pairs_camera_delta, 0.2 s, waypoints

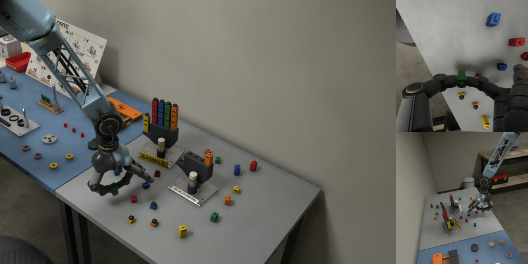R -268 183 1366, -3 80 61, 82 -32 46, 12, tips 0 -19 157, 30 115 165, 0 16 158, -30 115 165. Base. Camera 1022, 7 -81 -58

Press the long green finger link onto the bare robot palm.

position x=+43 y=-38 z=-11 rotation rx=+0.1 ry=+0.5 rz=+0.4 grip=-12 thumb thumb_x=+0 thumb_y=+13 thumb_z=-7 index index_x=+0 index_y=-8 index_z=+5 middle middle_x=+0 middle_y=-21 middle_z=-12 ring ring_x=+0 ring_y=-8 ring_z=+5 | base forward=+0 left=+0 turn_left=+0.0
